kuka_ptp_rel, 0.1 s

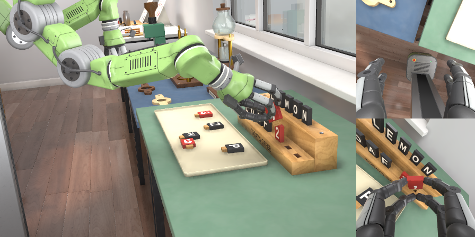R joints 49 -6 41 67 62 -81 25, 547 -511 130, 77 0 -63, 37 -81 46, 31, tips 18 -23 147, 18 23 146, -18 7 141, -18 -7 141. L joints -4 -57 79 91 128 141 -134, 346 169 147, 6 -5 -100, 10 -99 5, 126, tips 18 74 147, 18 -74 147, -18 -74 147, -18 74 147. Torso joints 761. Base. Camera -14 -1406 460, 33 89 -31, 93 -36 -8

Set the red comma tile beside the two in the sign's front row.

R: PTP_REL {A1 -0.54, A2 -0.04, A3 0.49, A4 -1.26, A5 -1.74, A6 3.00, A7 8.19}
R: GRIP(15.6)
